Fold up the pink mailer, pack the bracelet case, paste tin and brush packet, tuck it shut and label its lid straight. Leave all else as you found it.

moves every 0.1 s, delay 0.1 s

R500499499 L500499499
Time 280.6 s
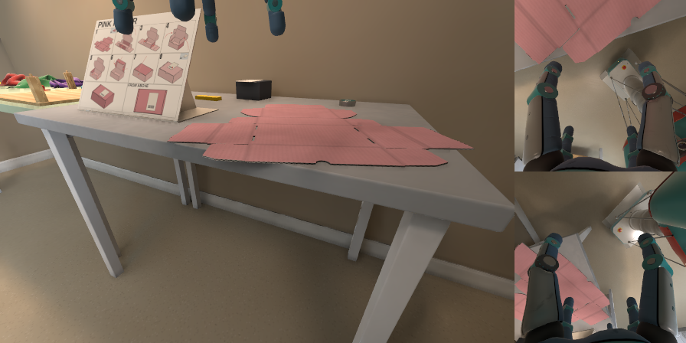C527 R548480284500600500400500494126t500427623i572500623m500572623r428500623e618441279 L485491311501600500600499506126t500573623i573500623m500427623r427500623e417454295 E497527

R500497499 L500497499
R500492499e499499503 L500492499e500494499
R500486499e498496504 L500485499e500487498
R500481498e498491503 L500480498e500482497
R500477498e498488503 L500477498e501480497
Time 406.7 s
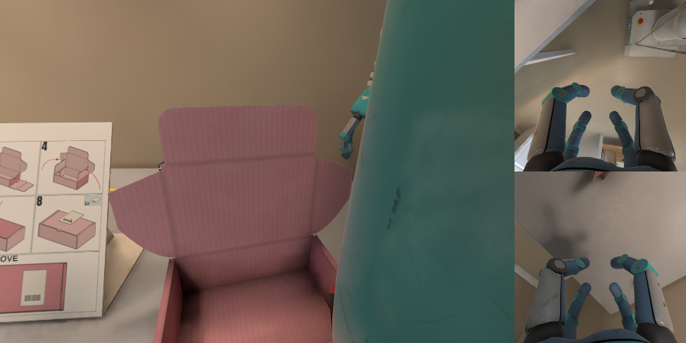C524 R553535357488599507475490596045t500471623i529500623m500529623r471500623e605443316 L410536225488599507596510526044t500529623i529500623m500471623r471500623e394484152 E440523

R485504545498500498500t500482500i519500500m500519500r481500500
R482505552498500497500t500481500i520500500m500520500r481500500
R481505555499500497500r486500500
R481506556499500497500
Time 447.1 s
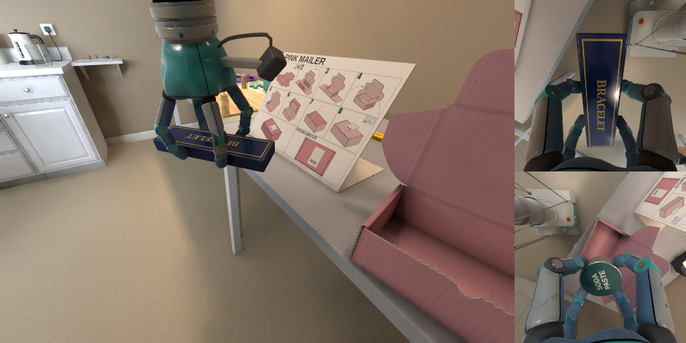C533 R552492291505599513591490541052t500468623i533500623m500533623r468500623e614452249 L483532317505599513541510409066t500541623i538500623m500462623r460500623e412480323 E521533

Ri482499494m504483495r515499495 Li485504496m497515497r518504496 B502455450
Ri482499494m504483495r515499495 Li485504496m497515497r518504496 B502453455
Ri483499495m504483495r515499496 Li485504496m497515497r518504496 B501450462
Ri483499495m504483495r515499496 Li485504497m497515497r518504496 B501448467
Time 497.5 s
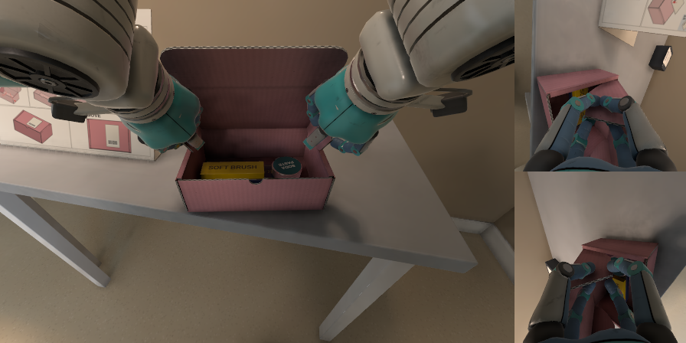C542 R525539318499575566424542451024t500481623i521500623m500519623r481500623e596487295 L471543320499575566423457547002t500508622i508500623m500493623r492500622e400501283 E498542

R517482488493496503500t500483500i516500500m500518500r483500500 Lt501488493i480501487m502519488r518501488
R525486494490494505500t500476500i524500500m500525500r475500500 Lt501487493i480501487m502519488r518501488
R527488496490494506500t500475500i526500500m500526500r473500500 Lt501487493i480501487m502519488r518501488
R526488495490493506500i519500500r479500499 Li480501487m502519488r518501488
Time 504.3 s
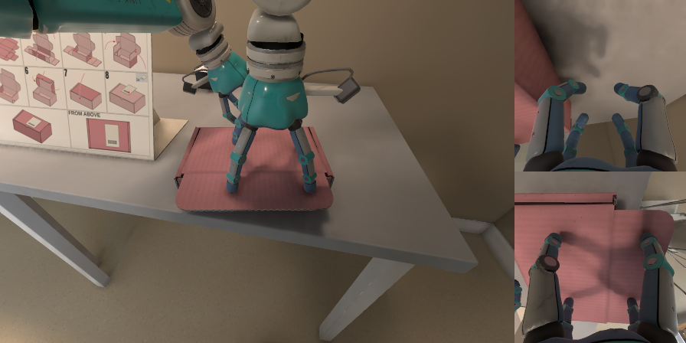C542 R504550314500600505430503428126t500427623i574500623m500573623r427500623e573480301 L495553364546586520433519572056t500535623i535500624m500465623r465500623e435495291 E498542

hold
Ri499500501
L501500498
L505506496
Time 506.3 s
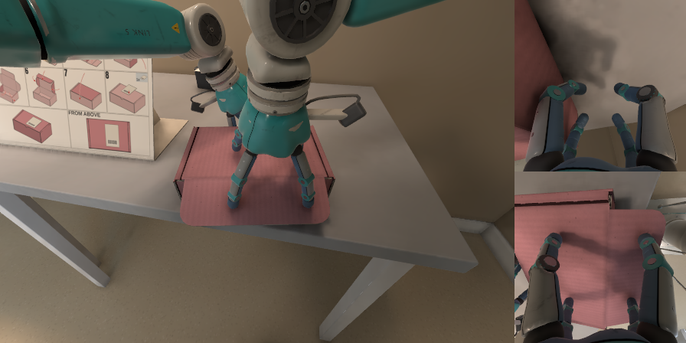C542 R504553310500598521431515430126t500427623i571500624m500572623r427500623e573481301 L499561359546586520433519572056t500535623i534500623m500465623r465500623e434500289 E498542

R500493476503500500500m500501500
R500494475506500500500i501500500m500501500
R500496477508500501500i503500499
R500502483510500501500
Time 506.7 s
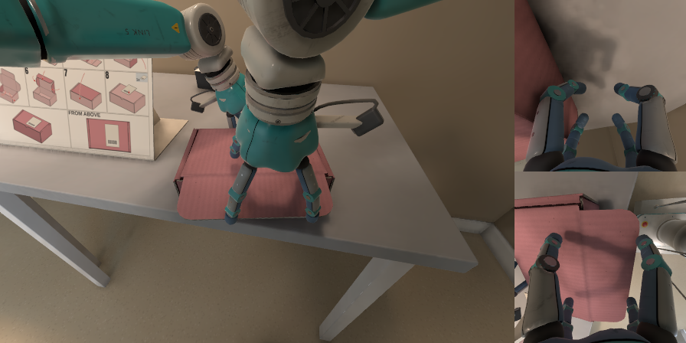C542 R504551301500597526430519431126t500427623i570500624m500573623r427500623e572482301 L499561359546586520433519572056t500535623i535500624m500465623r465500623e434500289 E498542

R501507490511500500500
R501510495511500500500
R500512497511500500500e494520495
R500511501511500500500t500502500e495519495
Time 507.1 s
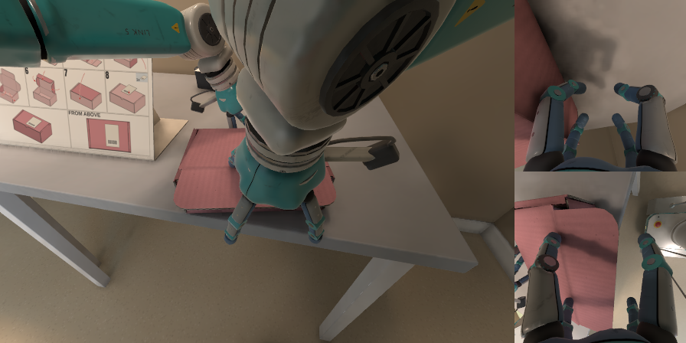C542 R504554298499591542430529435126t500426623i572500623m500573624r427500623e569487300 L499561359546586520433519572056t500535623i535500624m500465623r465500623e434500289 E498542

R500508505509501500500e496512497
Rr501500500
R500501501501500500500
Rt500502501 Li500500499
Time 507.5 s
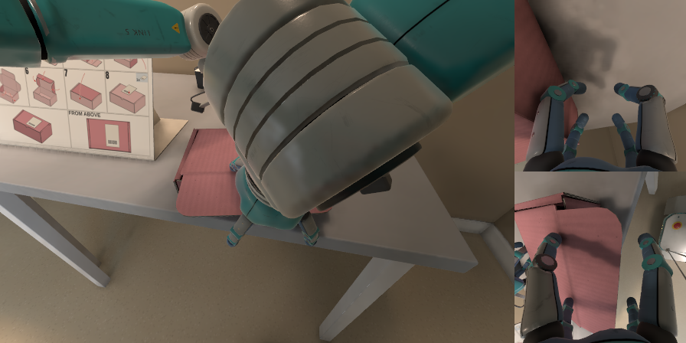C542 R504557299500586551430536439126t500427622i572500623m500573624r427500623e567490299 L499561359546586520433519572056t500535623i535500624m500465623r465500623e434500289 E498542

hold
R500499500
R500499503
R499498507500499500500
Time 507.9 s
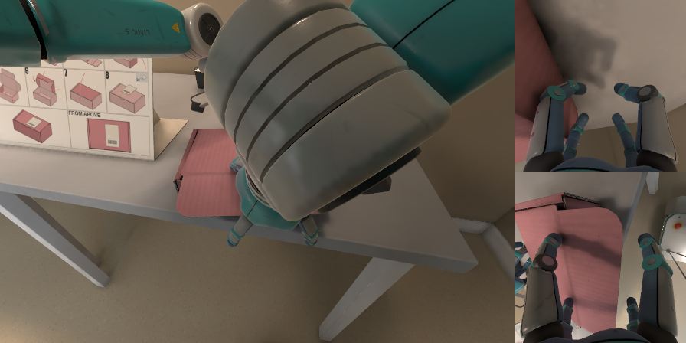C542 R504557300500586551430536438126t500427623i572500623m500573624r427500623e567490299 L499561359546586521433519572056t500535623i534500623m500465623r465500623e434500289 E498542

R499498508t500501501 Li501500501
R500498507500499500500
R500497506
R500496506
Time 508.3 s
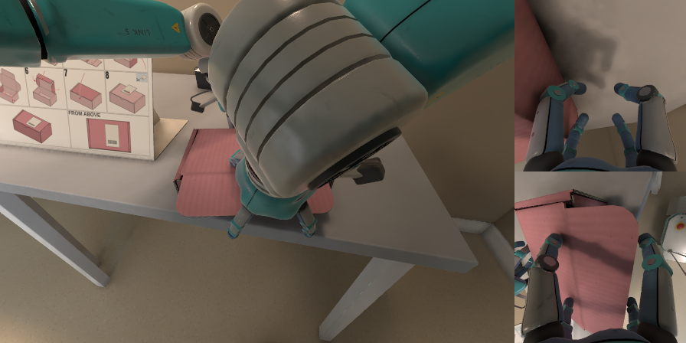C542 R504557303500586551431537438126t500428624i572500623m500573624r427500623e568489300 L499561359546586520433519572056t500535623i535500623m500465623r465500623e434500289 E498542

R500496505503500500500t500499500
R500495504506500500500
R500493504507500500500t500499499m500499500
R500492504507500500500m500498500
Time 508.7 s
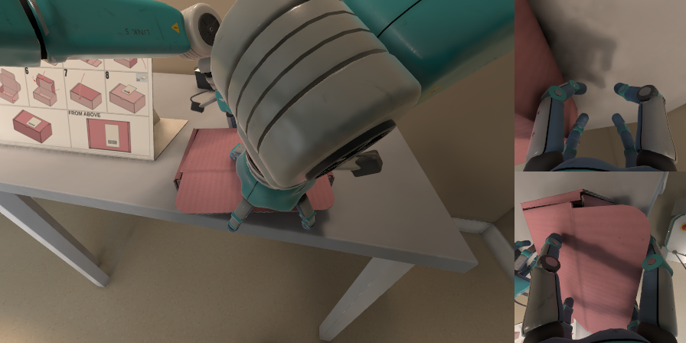C542 R504555305499583555431540439126t500427624i573500623m500574623r427500623e568488300 L499560359546586521433519572056t500535623i534500624m500465623r465500623e434500289 E498542

R500490506 Li502500499
R500488509
R500487510500501500500m500498500
R500487512499501500500m500498501 Li503500500
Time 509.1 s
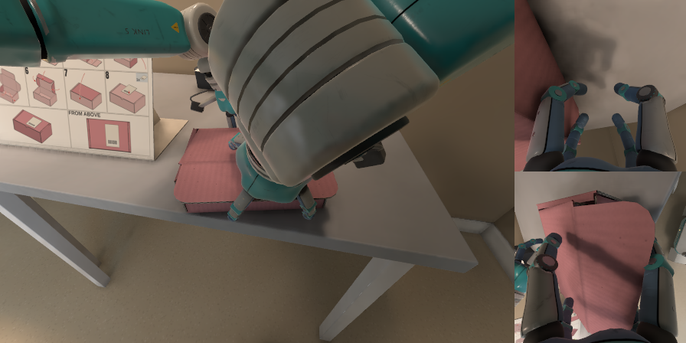C542 R504551307499581559432542441126t500427623i574500623m500574622r427500623e568485301 L498560359546586521433518572056t500535623i533500623m500466623r465500623e434500289 E498542

R499488513498501500500i498500501m500497502e504486503 Li504500500
R499489515496501500500e504488502
R500490517494501499500i497500501e508489502 Li505500500
R501493517492501499500i497500501m500495502 Lm500498500
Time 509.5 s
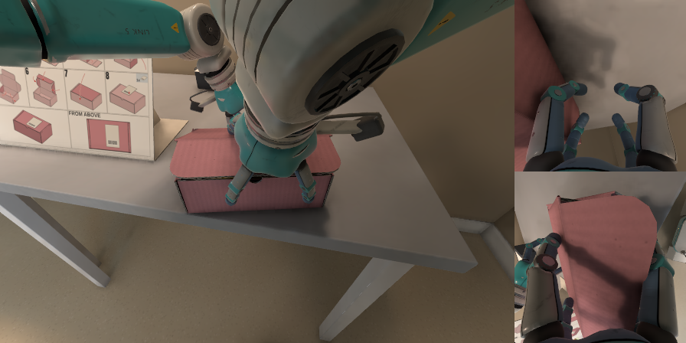C542 R503547311499584554432539438126t500426622i574500623m500575622r427500623e570481302 L498561360546586521433518572054t500535623i533500623m500467623r465500623e435500289 E498542

R501495520487502499500t500502501m500494503 Lm500497500
R501497522482502499500m500493503 Li505500501m500496500
R501500524479502499500t500507504r506500503 L503500493i506500501m500495500
R501504523477502499500t500512505i496500502m500492504r510500505 Li507500501m500493501
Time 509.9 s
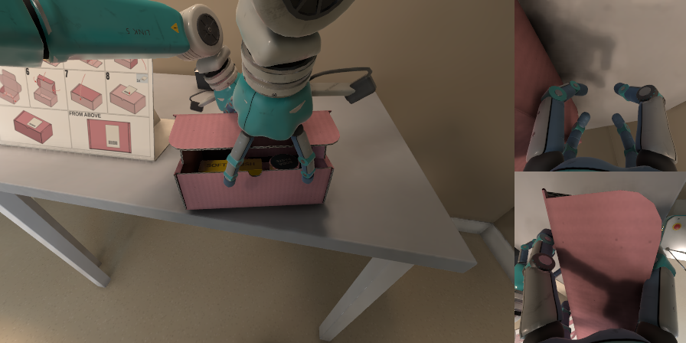C542 R503543317499592539433529432126t500417618i574500622m500576622r417500618e573477302 L498561361547586521433518572052t500535623i533500623m500469623r465500623e435500290 E498542

R502509519478503499500t500517508m500492504r516500508
R502512516481503500500t500520509i495500503m500491504r519500509 Li507500500m500492501
R501510510485502500500t500520508i496500502m500491504r519500508 Lm500494500
R501507506488502501500t500518506m500492503r516500506 Li503500499m500495500
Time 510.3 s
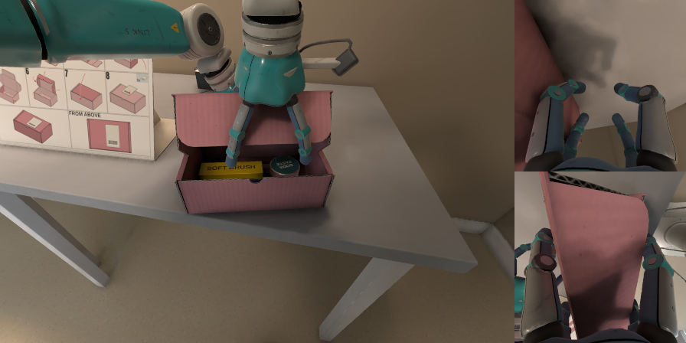C542 R503544323501598518432514428126t500424622i572500624m500573623r424500622e572478302 L499561359546586520433519572057t500535623i537500624m500465623r465500623e434500289 E498542

R500505502t500514505r513500505
Ri501500500 Li501500499m500497500
Rt500507502i502500499r505500502 Li500500499m500498500
Rt500505502m500495502r503500501 Lm500499500
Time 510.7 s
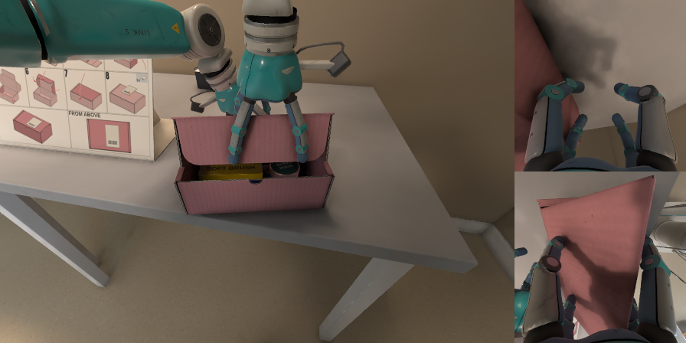C542 R503546325501599511432508427125t500433625i571500624m500571624r434500626e571479302 L499561359546586520433519572059t500535623i538500623m500463623r465500623e434500289 E498542

R500502498t500504501i502500499r501500500 Li499500500m500500501
R500504497500500500500t500503500m500496501r500500499
R500507496502500500500t500502500r499500499 Lm500501500
R500508495502501500500t500501500r498500499
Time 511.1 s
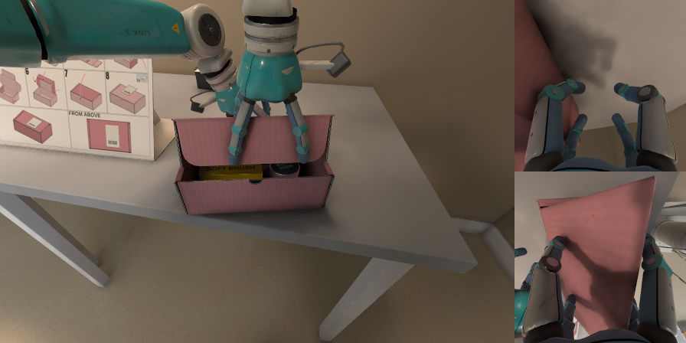C542 R503546324501599512432510427125t500432625i573500623m500571624r433500625e571479302 L499561359546586520433519572059t500535623i536500623m500463624r465500623e434500289 E498542

R501507495502501501500t500501500m500497501r498500499 Li499500501m500502499
R501506495t500500501r498500499
R501505496501500500500t500500501m500498501r498500499
R501505496t500499500r498500499 Lm500501500
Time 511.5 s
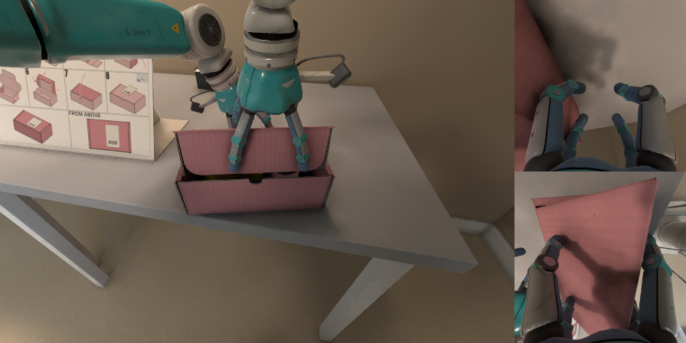C542 R503549323501599516432512428126t500430624i573500623m500571624r430500624e572480302 L499561359546586520433519572056t500535623i535500623m500465623r465500623e434500289 E498542

R501505496500501501500m500498501r498500500
R501505496
R501504496t500501500r499500500
R501504495498501500500m500497501
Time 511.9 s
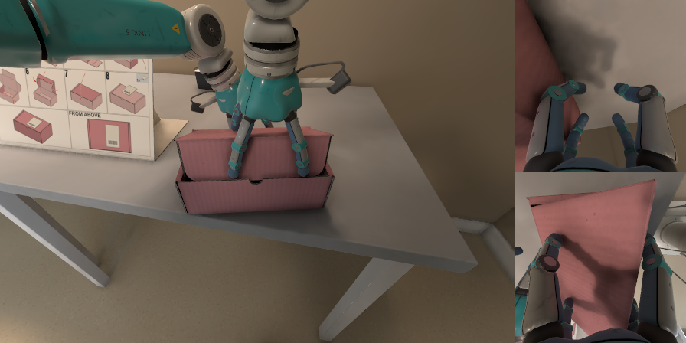C542 R503550322500598518432513428126t500427623i573500623m500573623r427500623e572481301 L499561359546586520433519572056t500535623i535500624m500466623r465500623e434500289 E498542

R501504495497501500500
Li500500499
Rm500498500r502500501
Rt500503501
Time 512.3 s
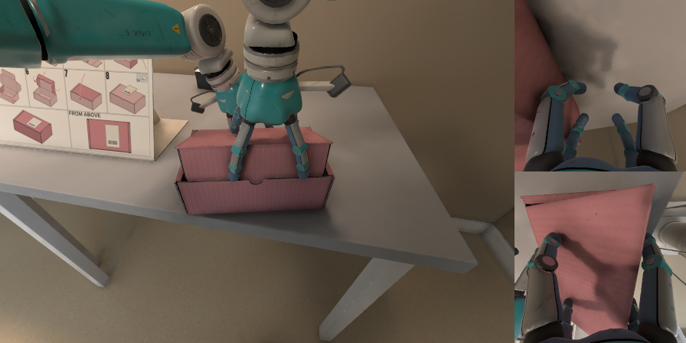C542 R503551321501599516432512427126t500426623i573500623m500572624r426500623e572481301 L499561359546586520433519572056t500535623i534500623m500466623r465500623e434500289 E498542

Rr503500501
R501500496m500499500
R502495486501501500500
R502491476503501500500t500503501r503500501
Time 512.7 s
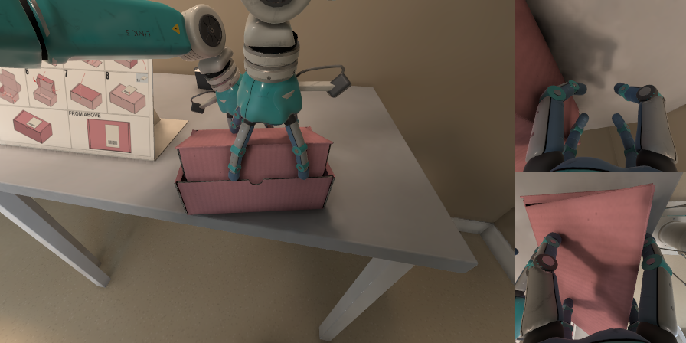C542 R503550321501599516432512428126t500427623i573500623m500571623r426500623e573481301 L499561359546586520433519572056t500535623i534500623m500466623r465500623e434500289 E498542

R501491475503501500500t500503501m500501500
R500494480502500500500
R501500485m500502500e501499500
R501507488499500500500m500501500e500502500
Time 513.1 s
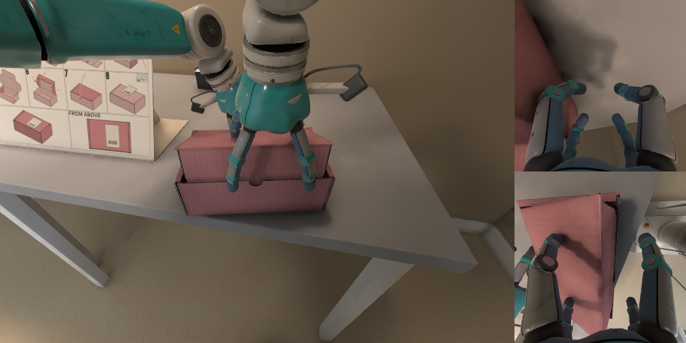C542 R503548312501598521432516429126t500428623i573500623m500572623r428500623e574480301 L499561359546586521433519572056t500535623i535500623m500466623r465500623e434500289 E498542

R500512491497500500500t500501501
R500514493496500500500
R500512496
R500511497498500500500
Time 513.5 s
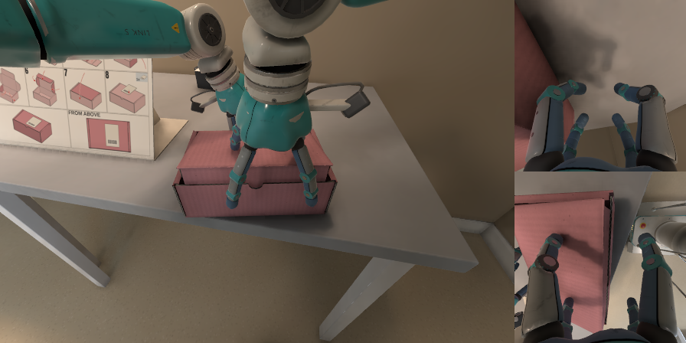C542 R504552309501598517432513428126t500428624i573500623m500573623r427500623e573483301 L499560359546586521433519572056t500535623i535500623m500466623r465500623e434500289 E498542

R500509498497500500500t500501500
R500508499497500500500t500501500
hold
L499496499t500496500i497500500m500504500r504500500
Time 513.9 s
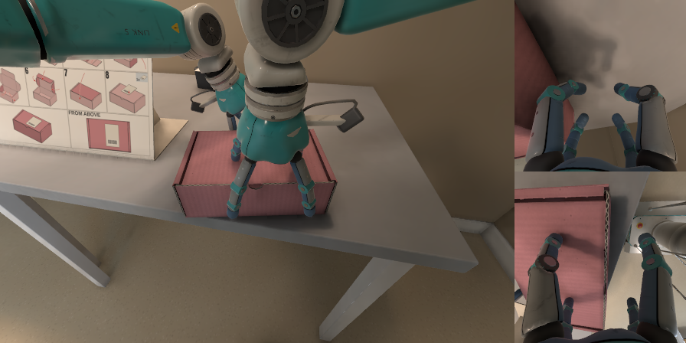C542 R504556308501599515432511428126t500427623i573500623m500573623r427500623e573485301 L499560359546586521433519572056t500535623i535500623m500466623r465500623e434500289 E498542

Rr502500501 L496486502t500495500i496500500m500505500r505500500
R500499499t500505501i496500500m500496500r506500501 L491474505t500495500
R500489499t500513500i488500500m500488500r513500500 L484463503500500501500t500495500i496500500m500505500r505500500
R502476500499501500500m500488500 L477459498500500502500t500495500i496500500m500505500r505500500
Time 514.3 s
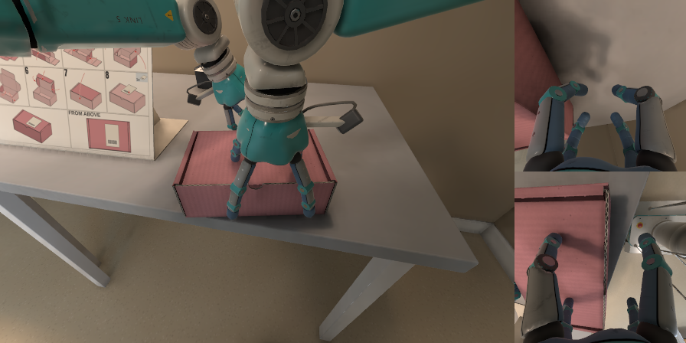C542 R504555308501599515432511428126t500429623i570500624m500571623r429500623e573484301 L496553360546587521433518572046t500530623i531500623m500470623r469500623e428496291 E498542

R509464503500503499500t500510499i490500499m500489499r511500499 L469464487499499505500t500495500
R518461504501505498500t500506500i490500500m500489500r511500500 L463472476499499507500t500495500i496500500m500505500r505500500
R531469508503509497500t500505500i489500500m500489500r512500500 L460478470499500508500t500495500i496500500m500505500r505500500
R542480511505513496500t500505500i489500500m500488500r512500500 L460480469499500508500t500495500m500505500
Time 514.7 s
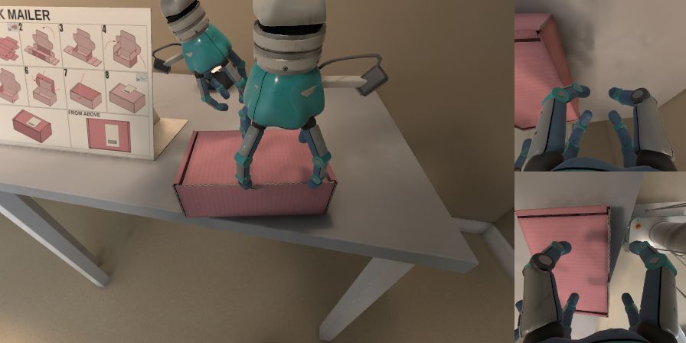C542 R509542310503599515428513432100t500443623i556500623m500556623r445500623e580475301 L482539353538590521431513571035t500524623i527500623m500475623r474500623e408490290 E498542

R547486513506514496500t500505500i489500500m500488500r512500500 L462481469498499508500t500495500i496500500m500505500r505500500
R548488513506514496500t500507500i489500500m500488500r512500500e533485492 L461480469498499508500t500495500i496500501m500505500r505500500
R547489512506514496500t500508500i489500500m500488500r512500500 L461480469498500508500t500495500m500505500r505500500
R546489513506514496500t500509500i488500500m500488500r511500500 L462481470498500508500t500495500i496500500m500505500r505500500
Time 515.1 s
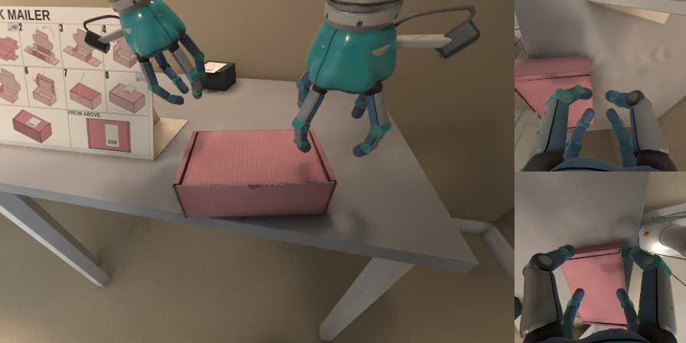C542 R529536316513597522416522450079t500450623i544500624m500542623r459500623e595469298 L464532340527594519429506570024t500518623i523500623m500480623r480500623e391484284 E498542

R547489513506514497500t500509500i490500500m500495500r505500500 L468484474499500507500t500495500i494500500m500505500r505500500
R548489513507514497500t500510500i494500500m500495500r505500500 L475487480499500506500t500495500i494500500m500505500r505500500
R547489512508514497500t500512500i496500500m500497500 L486493489t500495500i495500500m500505500r505500500
R546489512508514497500t500509498i485500496m500484496r516500496e527488483 L496497496i494500500m500505500r505500500
